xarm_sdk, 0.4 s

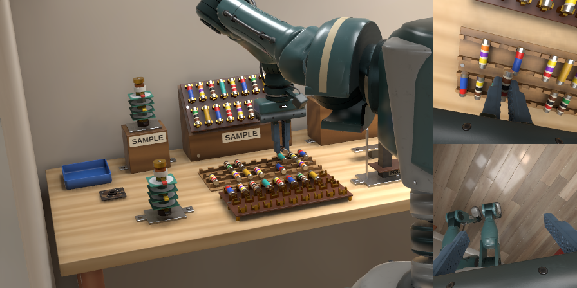R 306 -294 289, 0 0 -100, 0 -100 0, 110. L 430 513 58, 0 0 -100, -71 71 0, 11. Base. Camera -1017 -179 648, 81 48 -34, 49 -87 -7
right.set_servo_cartesian([306.1, -294.2, 289.0, 180.0, 0.0, 0.0])
right.set_gripper_position(850)
left.set_servo_cartesian([430.3, 512.7, 57.5, -179.9, 0.1, -135.0])
left.set_gripper_position(84)
base.move(0.0, 0.0, 0.0)

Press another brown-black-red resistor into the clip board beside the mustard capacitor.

right.set_servo_cartesian([306.0, -294.4, 288.6, 180.0, 0.0, 0.0])
left.set_servo_cartesian([395.0, 421.2, 59.4, -179.9, 0.0, -135.0])
left.set_gripper_position(0)
